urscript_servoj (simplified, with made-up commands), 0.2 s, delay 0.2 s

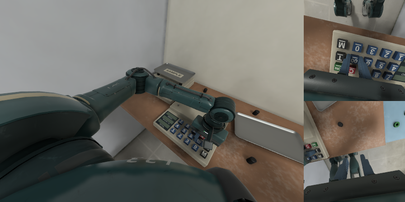R joints 94 71 -75 134 -76 102 76, 312 -261 213, 1 0 -100, -20 -98 0, 34. L joints 78 13 -91 101 79 -89 77, 376 -23 57, -1 0 -100, 19 98 -1, 22. Torso joints 382. Base. Camera 98 45 494, 60 39 -70, 55 -84 0
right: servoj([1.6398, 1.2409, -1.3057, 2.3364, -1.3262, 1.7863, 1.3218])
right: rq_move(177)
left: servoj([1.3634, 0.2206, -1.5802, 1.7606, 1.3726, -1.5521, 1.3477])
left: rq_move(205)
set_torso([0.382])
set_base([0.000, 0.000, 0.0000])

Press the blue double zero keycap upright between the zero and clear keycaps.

right: servoj([1.6384, 1.2412, -1.3067, 2.3369, -1.3281, 1.7849, 1.3213])
left: servoj([1.3625, 0.2230, -1.5744, 1.7576, 1.3811, -1.5524, 1.3411])
left: rq_move(170)
set_base([0.000, 0.000, 0.0002])
